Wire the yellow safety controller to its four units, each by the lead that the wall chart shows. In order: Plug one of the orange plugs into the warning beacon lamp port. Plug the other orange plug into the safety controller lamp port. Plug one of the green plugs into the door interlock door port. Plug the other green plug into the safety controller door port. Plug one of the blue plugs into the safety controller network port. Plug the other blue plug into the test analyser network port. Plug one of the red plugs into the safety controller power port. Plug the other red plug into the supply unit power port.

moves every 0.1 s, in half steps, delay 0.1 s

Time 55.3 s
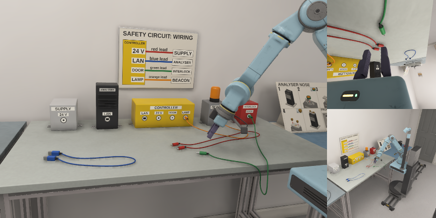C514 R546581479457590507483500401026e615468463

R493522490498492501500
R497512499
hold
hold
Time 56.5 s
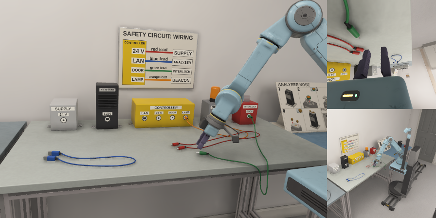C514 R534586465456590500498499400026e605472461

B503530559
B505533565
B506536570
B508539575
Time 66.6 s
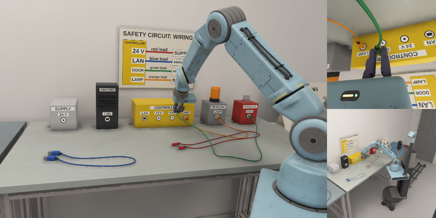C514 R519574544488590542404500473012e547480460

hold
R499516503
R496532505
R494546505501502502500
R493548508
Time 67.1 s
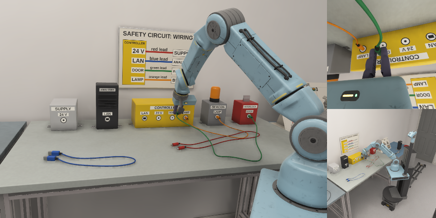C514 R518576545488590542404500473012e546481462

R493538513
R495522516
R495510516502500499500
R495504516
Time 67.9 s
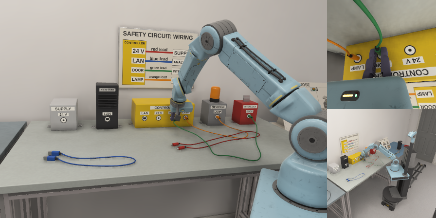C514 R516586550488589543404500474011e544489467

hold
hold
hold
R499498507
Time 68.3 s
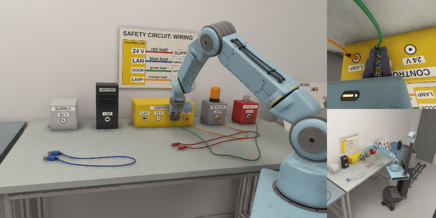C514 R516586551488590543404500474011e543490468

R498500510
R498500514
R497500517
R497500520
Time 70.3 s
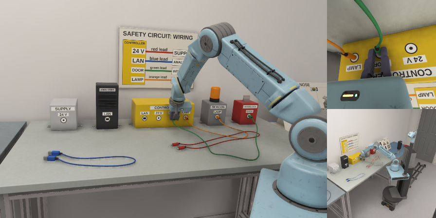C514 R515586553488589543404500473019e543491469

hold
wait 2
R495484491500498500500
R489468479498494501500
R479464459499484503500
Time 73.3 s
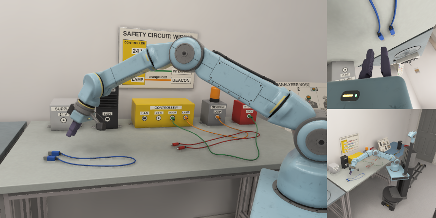C514 R422579462454588491486482403018e517506444

R450528456496478502500
R472530476496484502500
R489524492498490501500
R498512501
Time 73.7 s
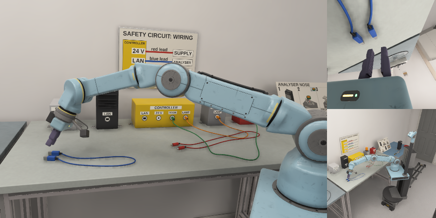C514 R409584450456587480504479402018e509523440

hold
hold
hold
hold
R505514504
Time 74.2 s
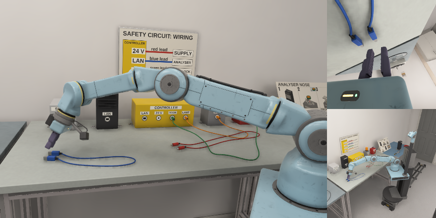C514 R408586450456587479506479402018e509526440

R509528509
R509534509
R506528504
R503520501
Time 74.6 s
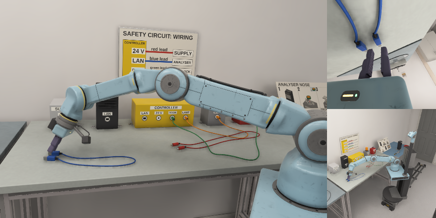C514 R410590451456587479505479402018e509526442

R501514502498500501500
R500508500496500500500
R500502496493500499500
R501502493488500499500
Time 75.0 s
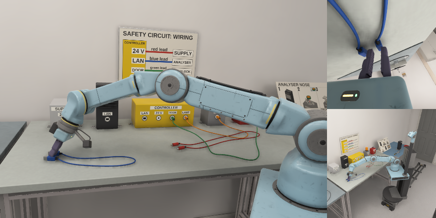C514 R410593451455587478506478403018e509527443

R501502493487500500500
R501502493488500499500
R500502491488500499500
R500504491492500497500
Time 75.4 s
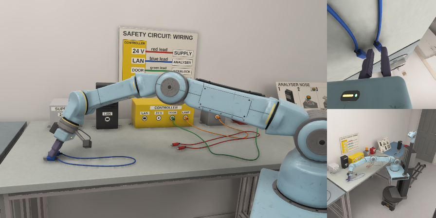C514 R410593450456585470505470405018e509529445

R501504493
R501504493
R500504496
R499504494512500501500
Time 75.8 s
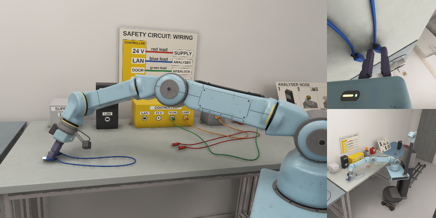C514 R410594448457584467505466406018e509531445

R501504493526500502500
R501502493530500502500
R501504497530500502500
R500506496530500502500
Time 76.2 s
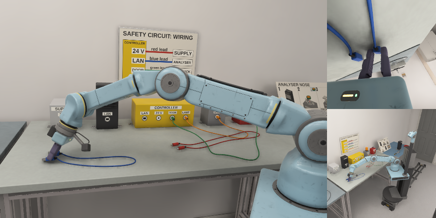C514 R410595447455587480505480402018e509524440

R500506496530500501500
R499502498518500500500
hold
R501500502
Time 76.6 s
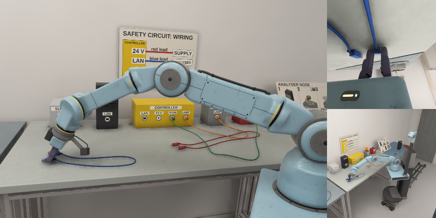C514 R410596446455589497506499400018e508520433

R499500498500500500492
hold
R500502500
hold
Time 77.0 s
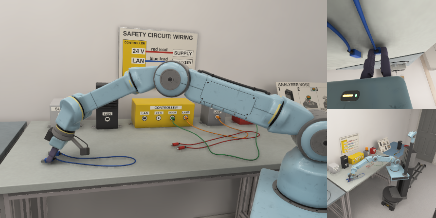C514 R410596446455589497506499400015e508520433

hold
R502504499
R502508499500500500508
R502510499
R500512500
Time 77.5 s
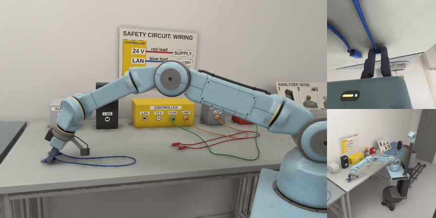C514 R410596446454589497506500400014e508520433

hold
R500508500502500499507
R500506500502500499490
R500506500
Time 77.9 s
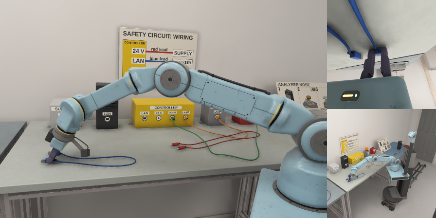C514 R410597446454589497506500400015e508520433

hold
hold
hold
hold
R505488504499502498500
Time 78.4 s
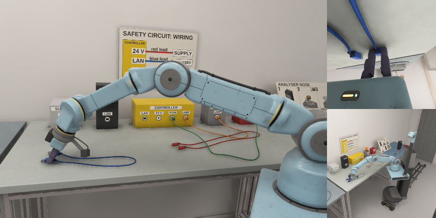C514 R410597446454589498506500400014e508520432

R510470511499506498500
R526456529500512500500
R542454546500518500500
R556458561500524500500
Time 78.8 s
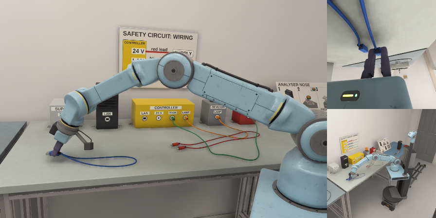C514 R414590450454589501499500400014e510514433

R562466569500528500500
R568474575499532498500
R568482575499532498500
R571486578500534500500e527456504
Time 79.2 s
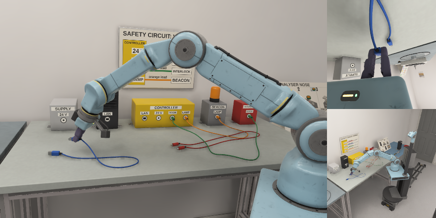C514 R426584464455589509480500402014e518499436

R571486578500534500500
R571486576502532499500
R571486578501534497500
R572486580499534498500
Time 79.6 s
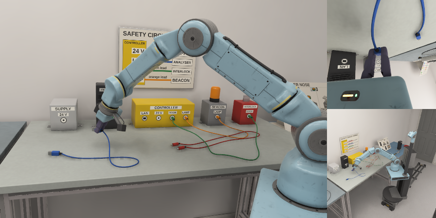C514 R444580483459589521454500411014e524491438

R571486578500534500500
R573488577500534500500
R571486576500534500500
R572488580500534500500
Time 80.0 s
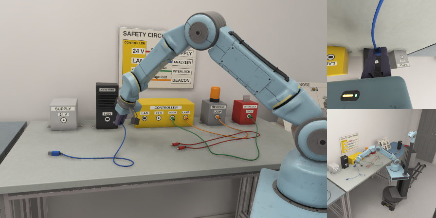C514 R460577500466589530433499426014e528486440

R571486578500534500500
R573486577501534497500
R571488576501534497500
R559492575500534500500
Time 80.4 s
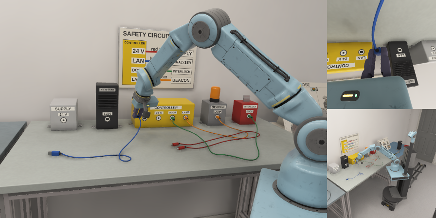C514 R475574517475589538416500446014e532484444

R549494574500534500500
R533500564500530500500
R514504549500524500500
R503504532500516500500
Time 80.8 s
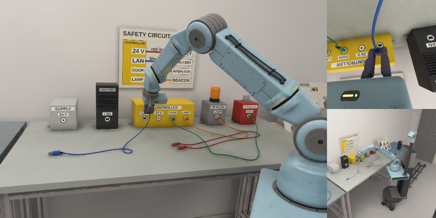C514 R485573531485589542406499467014e531487448

R498504519502510499500
R497502508
hold
hold
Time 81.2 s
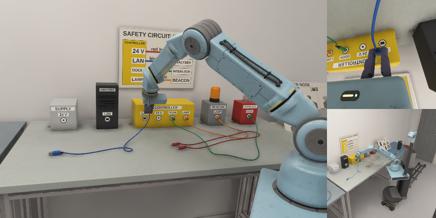C514 R484574535488589544404500473014e528492450

hold
R500500500
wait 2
R498516501503500501500
R497532504505500502500
R493544504508500503500
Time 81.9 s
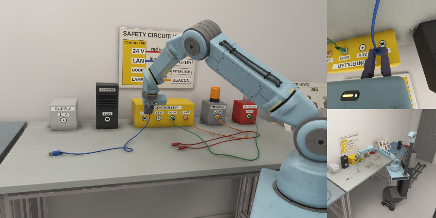C514 R484575535488589545404500473014e528492450

R494546505511500503500
R494538510511500503500
R494524514
R495512516503500501500
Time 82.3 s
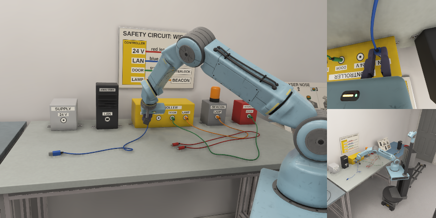C514 R483585537485585551404500473014e524497450

R495504516
R497500515
R497498513
R497500511
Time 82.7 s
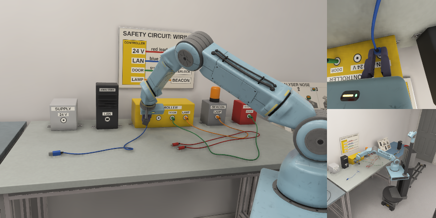C514 R482586540485584552404500473014e524500452

R497500508
hold
hold
hold
R497500508
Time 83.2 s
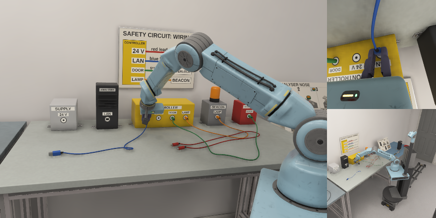C514 R481586541486585551404500473014e524501453

R496500513
R497500515
R497500517
R497500520
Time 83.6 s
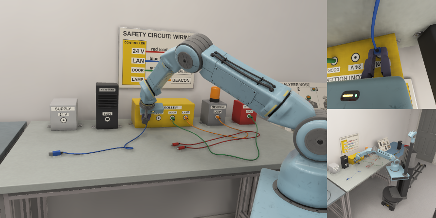C514 R481586542486585551404500474014e524502454

R498500521
hold
hold
hold
R498500510
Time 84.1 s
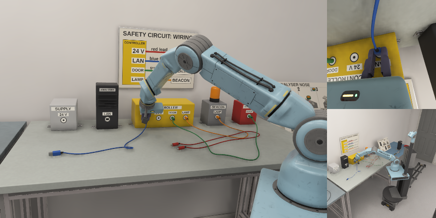C514 R481586543486585551404500473014e524503455

R499500507
R499500503
R499500498
hold
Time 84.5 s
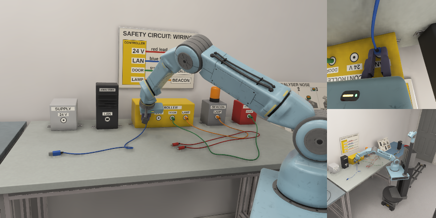C514 R481586543485585551404500473014e524503455

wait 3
R500500496
hold
R499500494
hold
hold
R498500496500500500512
R497500499
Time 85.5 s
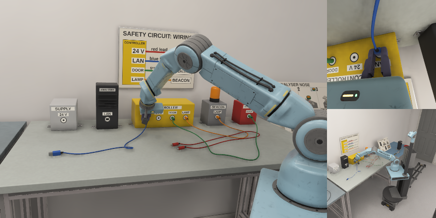C514 R481586543485584552404500473014e524503454

hold
hold
hold
hold
hold
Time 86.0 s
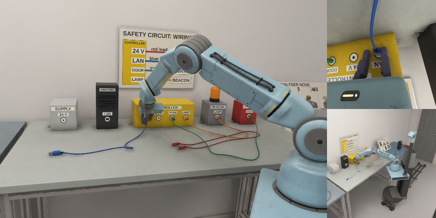C514 R480586543485584552404500473026e524503454

hold
R497484490500498500500
R494468479499494498500
R490464463497482499500
R487472453497472499500
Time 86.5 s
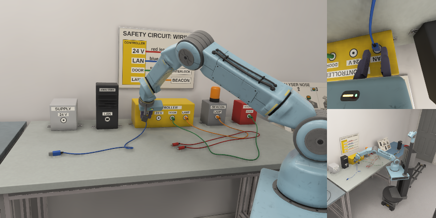C514 R479582540484584551405500470026e524500453

R484474447497466499500
R480478443497462499500
R473484438496462497500
R466488434496462497500
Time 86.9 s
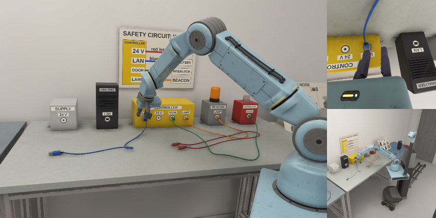C514 R476576528472586544416500446026e531489452

R457494430496462497500
R453498430496462497500
R447504426496462497500
R441506425496462497500
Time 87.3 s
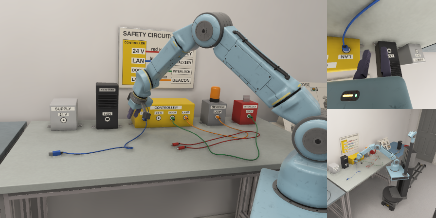C514 R466575513463587532435500424026e535484451

R440506423497462499500
R437506420497460499500
R438506422498462496500
R440506423498462496500
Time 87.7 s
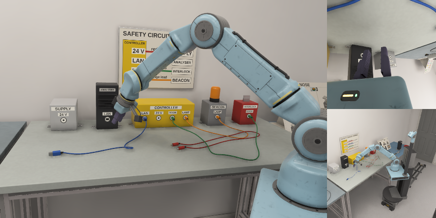C514 R453577496457588519459500409026e534486451

R439506421498462496500
R441506425498462496500
R440508423498462496500
R443506424499462498500
